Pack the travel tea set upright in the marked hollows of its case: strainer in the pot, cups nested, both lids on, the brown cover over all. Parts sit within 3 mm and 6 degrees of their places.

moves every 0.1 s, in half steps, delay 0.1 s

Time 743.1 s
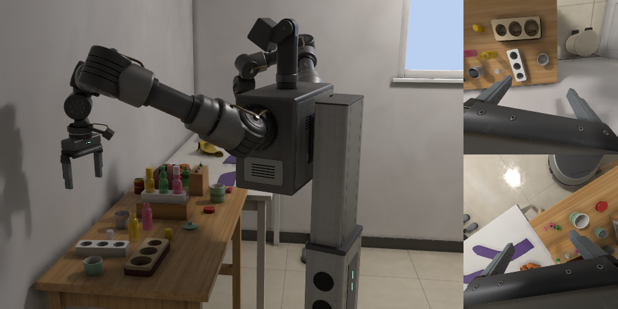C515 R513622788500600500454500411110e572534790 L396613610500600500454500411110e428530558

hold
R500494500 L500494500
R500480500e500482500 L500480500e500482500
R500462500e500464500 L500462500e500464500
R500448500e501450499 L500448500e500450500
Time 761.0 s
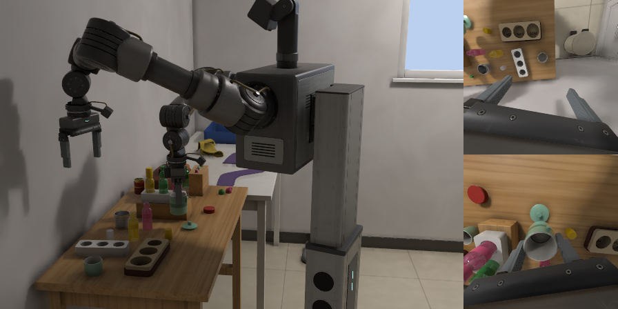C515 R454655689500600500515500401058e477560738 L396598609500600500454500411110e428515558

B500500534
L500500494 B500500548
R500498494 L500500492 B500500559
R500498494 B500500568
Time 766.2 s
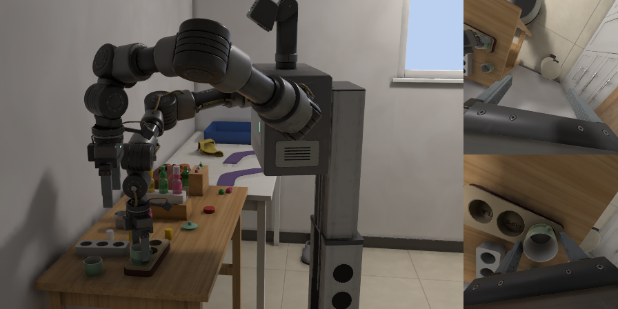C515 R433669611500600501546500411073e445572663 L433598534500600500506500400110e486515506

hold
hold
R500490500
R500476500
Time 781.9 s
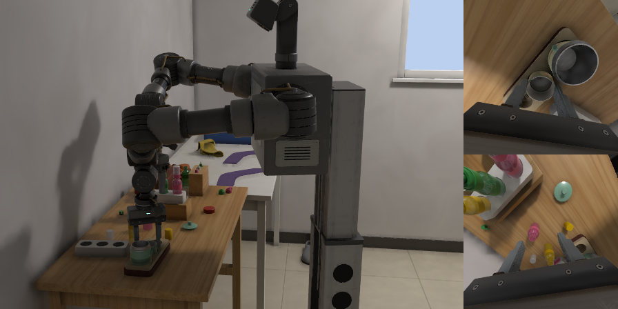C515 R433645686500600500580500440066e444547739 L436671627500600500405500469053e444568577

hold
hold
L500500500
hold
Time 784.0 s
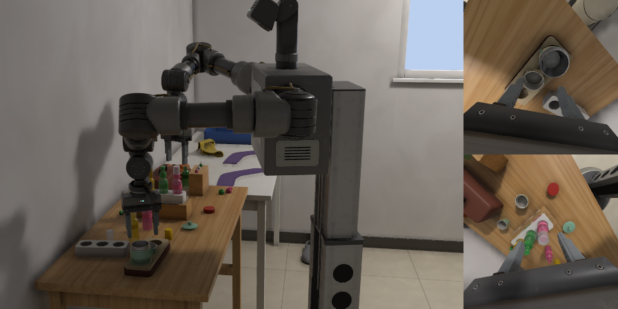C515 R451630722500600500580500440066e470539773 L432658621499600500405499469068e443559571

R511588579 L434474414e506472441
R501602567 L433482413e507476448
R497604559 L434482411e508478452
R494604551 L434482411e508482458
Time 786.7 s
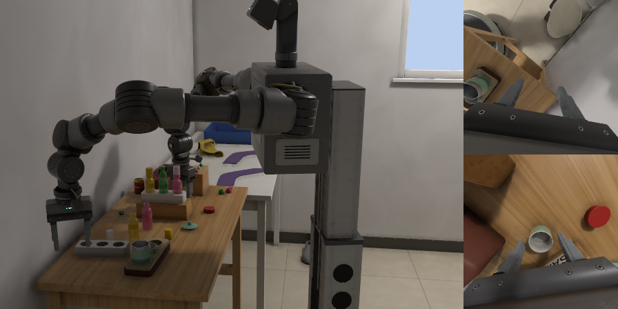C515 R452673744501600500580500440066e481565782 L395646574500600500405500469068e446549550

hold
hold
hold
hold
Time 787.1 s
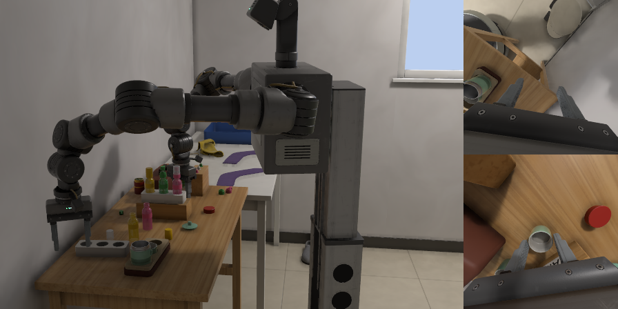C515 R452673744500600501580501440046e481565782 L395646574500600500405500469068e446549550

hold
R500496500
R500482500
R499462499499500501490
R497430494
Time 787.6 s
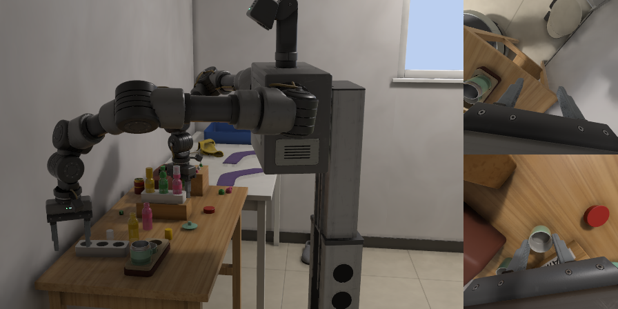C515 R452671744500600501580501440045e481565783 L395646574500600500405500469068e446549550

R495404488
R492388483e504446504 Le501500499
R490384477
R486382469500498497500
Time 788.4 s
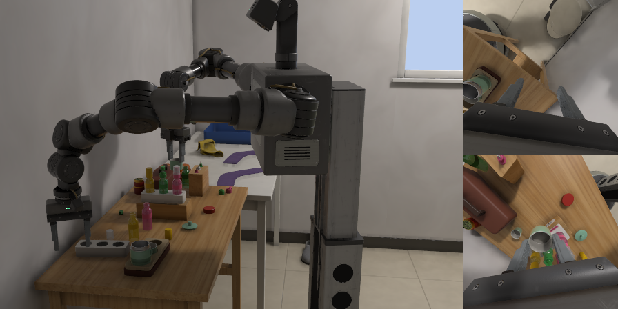C515 R447627734500600500580500440045e481541781 L395646574500600500405500469068e447550550

R477438424500498500500
R473470404
R471492389500496500500
R475514385
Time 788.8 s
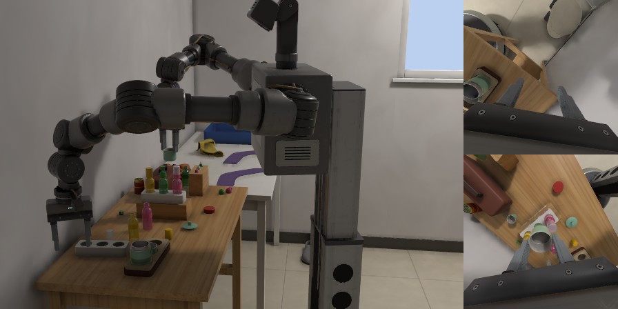C515 R443619719500600500581501441045e472532772 L395646574500600500405500469068e447550550

R482524384e418494402
R488532385499498501500e423504399
R492538386e428512395
R494542388499496501500
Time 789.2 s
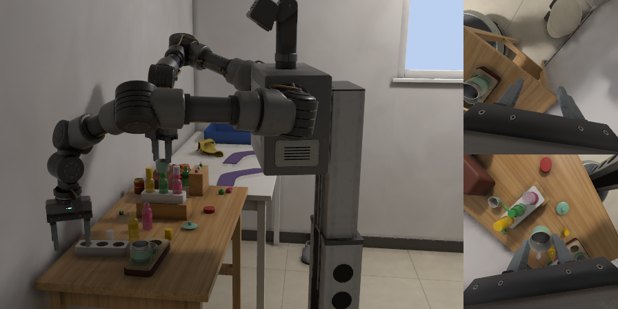C515 R439625694500600501582501443045e452531748 L395646574500600500405500469068e447549550

R495542389
R496542388
R498542387499498499500
R499542388e465532386
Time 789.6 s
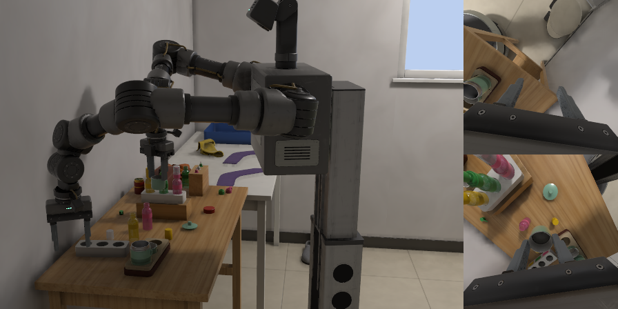C515 R438633675500600501583501444045e443536732 L395646574500600500405500469068e447549550

R501542390500498500500e474528387
R501542390500498503500
R499542388499496501500
R496542391
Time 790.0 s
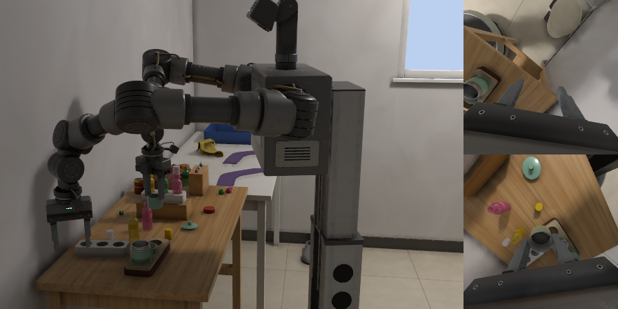C515 R438641653500600501584500445045e437542709 L395646574500600500405500469068e447550550

R495546392
R493552402499498501500
R493556417
R496550447
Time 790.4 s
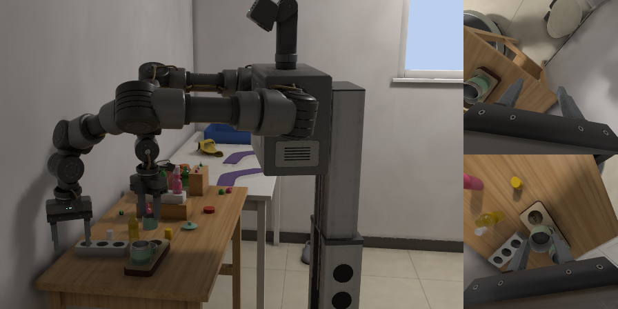C515 R437651633500600500585500447045e437552688 L395646574500600500405500469068e447550550

R496540474
R497522494
hold
R501500501
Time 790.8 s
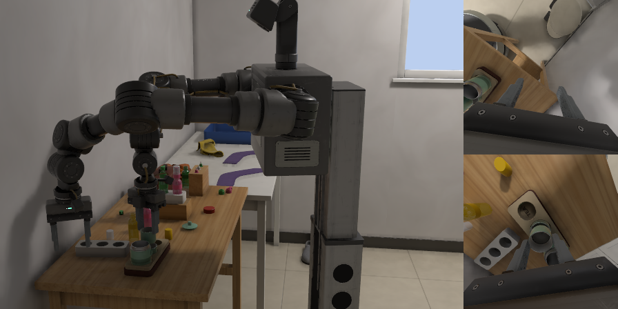C515 R436658627500600500585500447045e438559681 L395646574500600500405500469068e447550550

hold
hold
R500508500
R497516500
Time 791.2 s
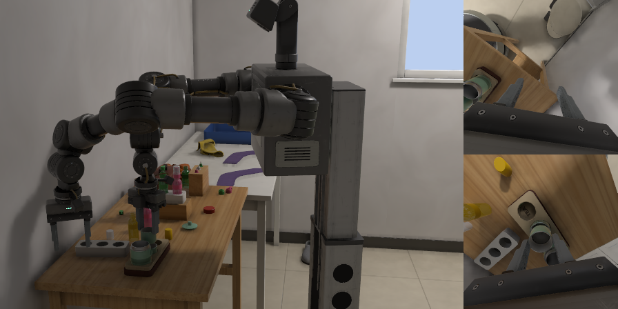C515 R437658627500600500585500447045e438559681 L395646574500600500405500469068e447550550

R499522501
R499522501
R500526500
R501530499
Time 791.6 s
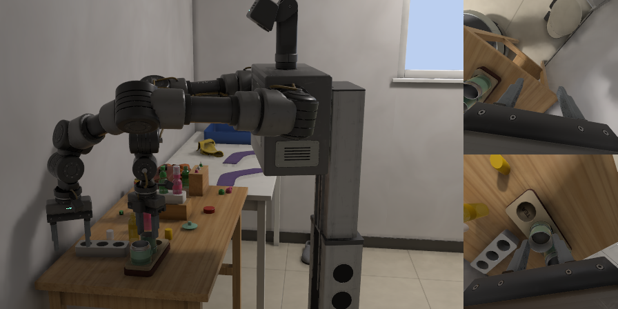C515 R436663627500600500585500447045e438563680 L395646574500600500405500469068e447550550

R500532500
R500530500
R501522501
R500512500
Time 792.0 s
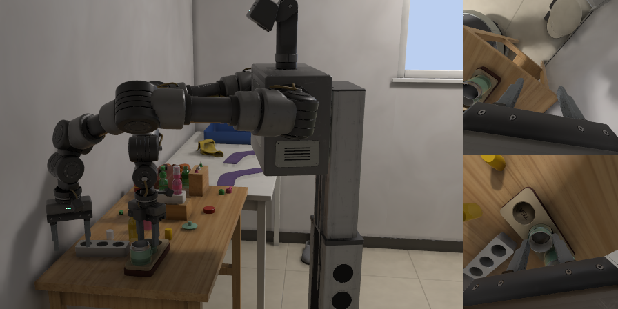C515 R436668627500600500585500447045e439566679 L395646574500600500405500469068e447550550

hold
hold
hold
R501502501501500499515
hold
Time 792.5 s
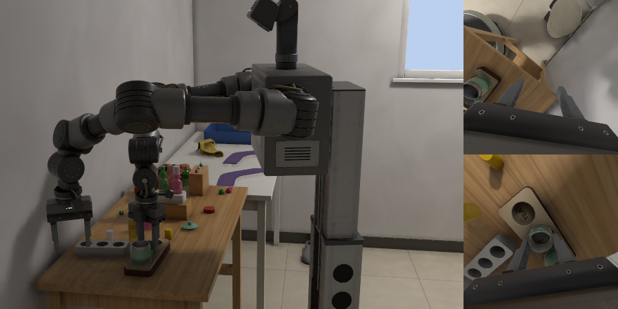C515 R436669627500600500585500447045e439567679 L395646574500600500405500469068e447550550

R501500501
hold
hold
R500498500
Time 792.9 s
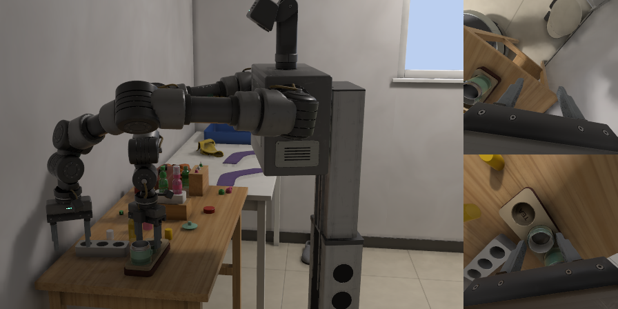C515 R436669627500600501585500447060e439567679 L395646574500600500405500469068e447550550

R500494500
R499482501
R500466508
R497448530500498500500
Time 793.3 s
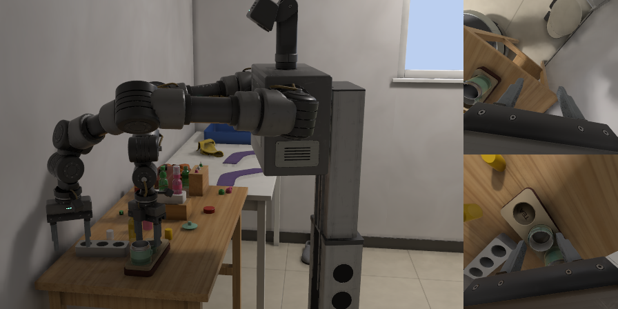C515 R436667628500600501585500447060e439566679 L395646574500600500405500469068e447550550

R493438555
R488440583500496500500e485442583
R486450601500496500500
R485458612500494500500
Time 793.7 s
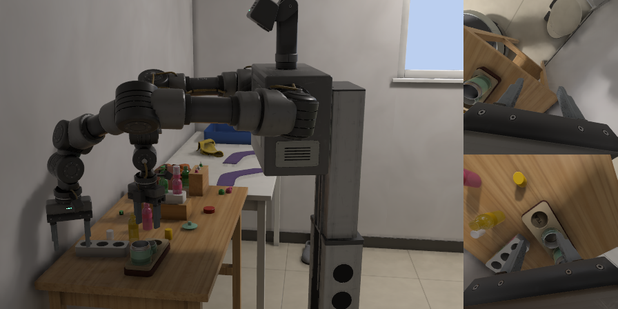C515 R435656639500600501586500448060e436558690 L395646574500600500405500469068e447550550

R485462615
R485460615500496500500e509458612
R485460615501496499500
R485460612501494499500
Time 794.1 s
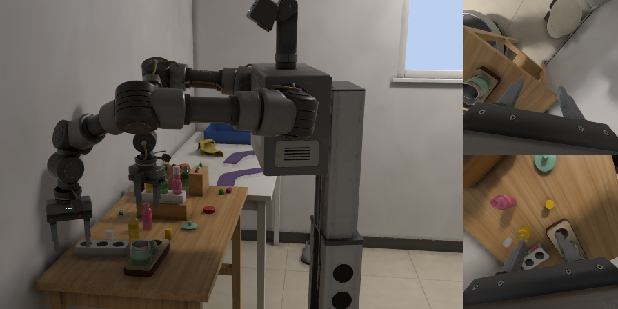C515 R432648662499600500587501451060e436549712 L395646574500600500405500469068e447550550

R485462615501494499500
R485462615500494500500
R485462615e542466602
R485460615500496500500e548464596
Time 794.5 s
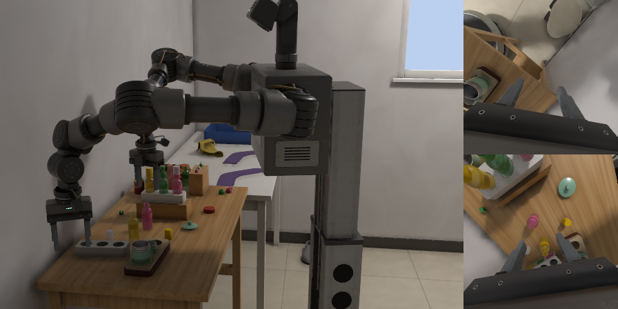C515 R429640684500600500589500455060e442543733 L395646574500600500405500469068e447550550

R484460614500496500500
R484462614501494499500
R485466615
R484474617500496500500
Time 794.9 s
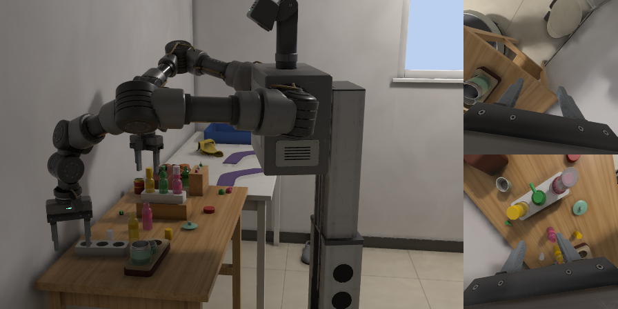C515 R426633707500600500590500457060e452537752 L395646574500600500405500469068e447550550

R485482615500496500500e556494568
R485500612500494500500e548504557
R487522603e536514543
R488556586501496501500e522542534
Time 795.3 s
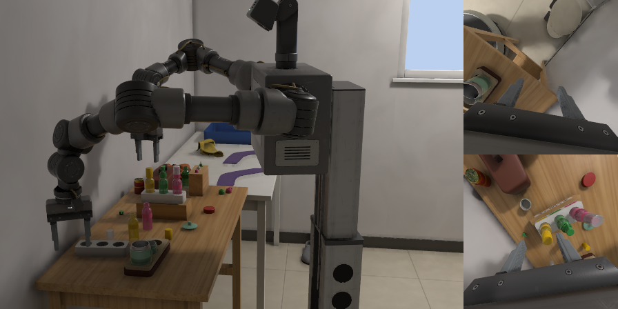C515 R423631731500600499592499461060e465537768 L395646574500600500405500469068e447549550

R491586567e510566526
R493606552503498500500e499572514
R493612544e495582507
R495610534500498500500e494576503
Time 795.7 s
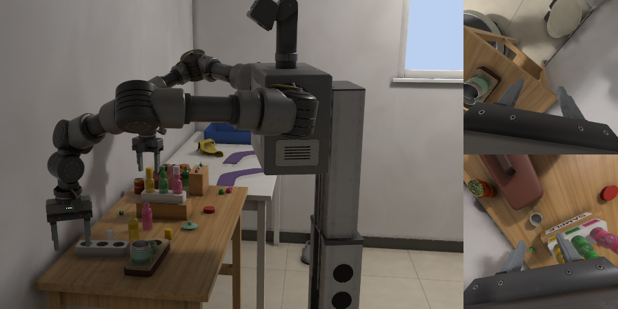C515 R421647742500600500592500462060e466547771 L395646574500600500405500469068e447549550

R497602524
R499578514
R500554506
R499524501
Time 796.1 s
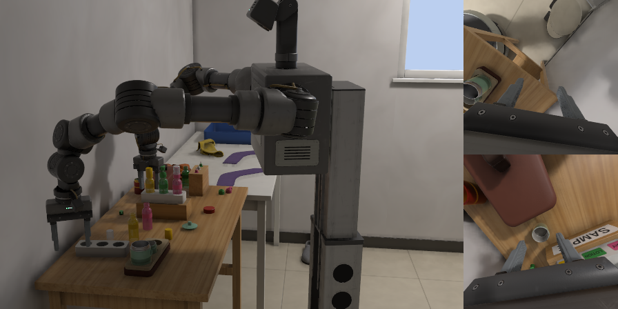C515 R421667747501600500593499463060e464561770 L395646574500600500405500469068e447549550

R500508500
hold
hold
R501510499
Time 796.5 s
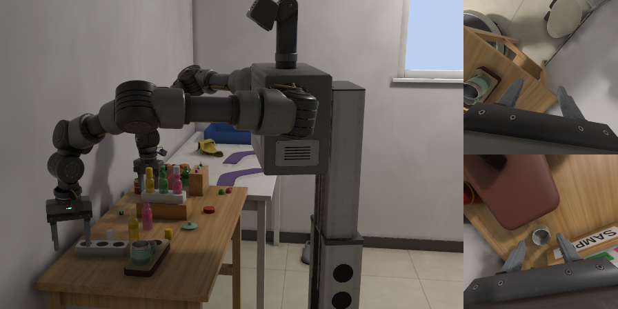C515 R421668747500600500593500463060e464562770 L395646574500600500405500469068e447549550

R500522497
R500528497
R499524499
R501514499
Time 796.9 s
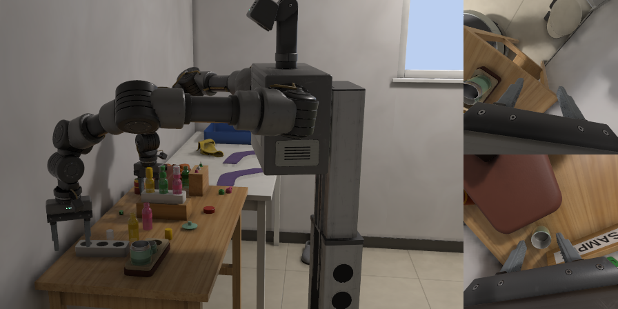C515 R421672746500600500593500462060e463564769 L395646574500600500405500469068e447549550

hold
R500500500
hold
hold
R500500500501500501471
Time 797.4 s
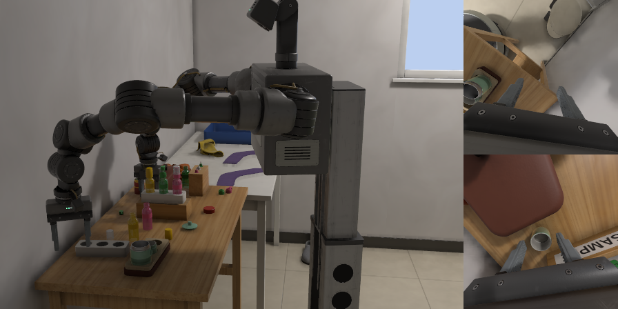C515 R421673746500600500593500462060e463565769 L395646574500600500405500469068e447549550

hold
R501498499500500500500
hold
hold
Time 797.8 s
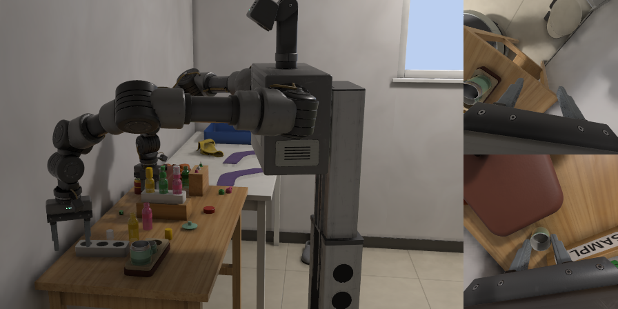C515 R421673746500600500593500463039e463565769 L395646574500600500405500469068e447549550

hold
R500490500
R500474500500500500490
R497446497
R493416493e507450510
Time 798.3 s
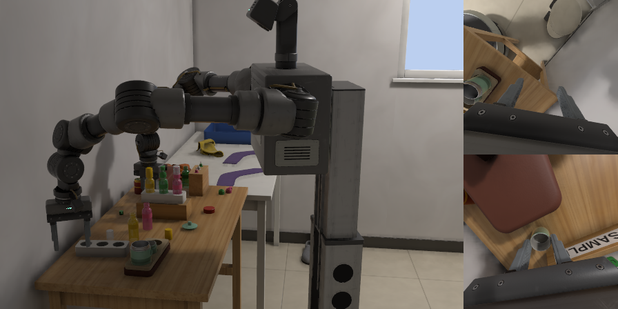C515 R420670746500600500593500463039e464564769 L395646574500600500405500469068e447549550

R483398483e500438503
R472398472e488440487
R457416452
R442442432
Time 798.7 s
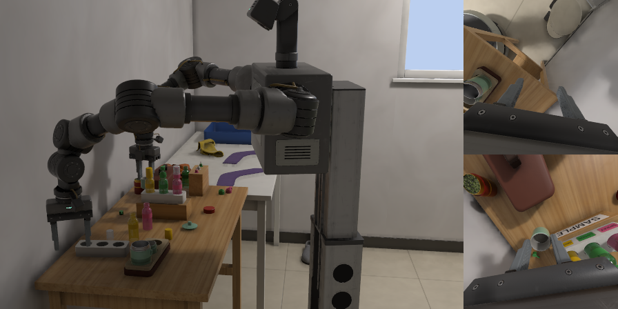C515 R415649741500600500593500463039e462552768 L395646574500600500405500469068e446550550

R433468413
R433484401
R446494395
R461498387
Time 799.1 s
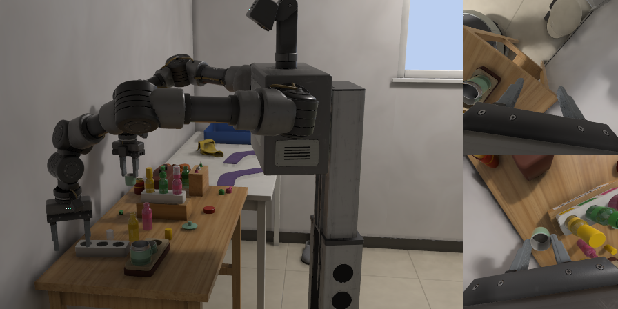C515 R403645723501600500593500462039e450550752 L395646574500600500405500469068e447549550

R477500384e456500418
R494500382
R511500383
R526498383
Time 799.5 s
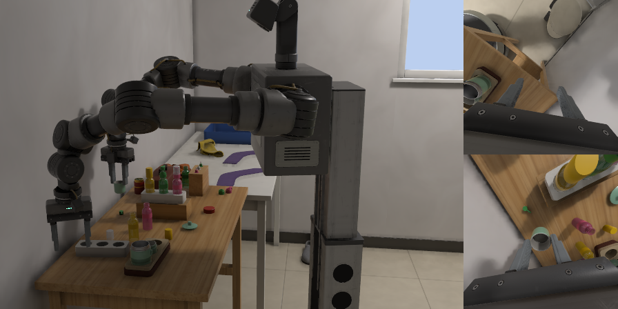C515 R401645700500600500593500462039e442551737 L395646574500600500405500469068e447550550

R539500387
R549500392
R558500394e485500447
R562498399e486498443
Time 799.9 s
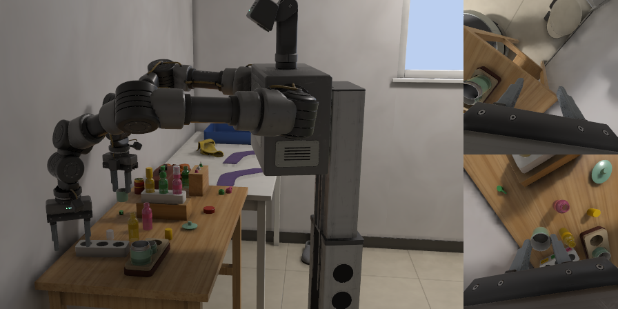C515 R409645678500600500593500462039e439552726 L395646574500600500405500469068e447550550

R565500399e487490434
R565500399e489486424
R565502399e490492420
R565508399e492506419
